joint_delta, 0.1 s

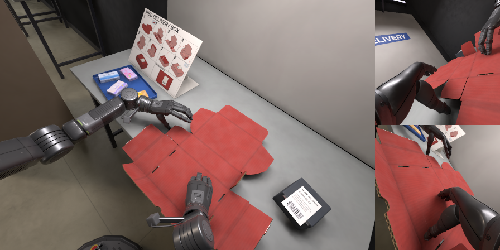R joints 56 37 -73 110 27 -57 37, 492 -52 19, 24 1 -97, 77 61 19, 96, tips 15 -13 123, 21 106 124, 4 107 125, -13 107 122, -28 104 102. L joints 44 24 -14 52 108 -62 -84, 642 192 59, 39 -61 -69, -37 58 -72, 96, tips 15 12 123, 21 -106 124, 4 -106 125, -13 -107 122, -28 -104 102. Torso joints 297. Base. Camera 295 -118 635, 50 38 -78, 71 -70 11

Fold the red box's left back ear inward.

R494503499499490508502499t501502501i500500500m500500500r500500500l500500500 L495490494516490516511500t500500500i500500500m500500500 B500500500
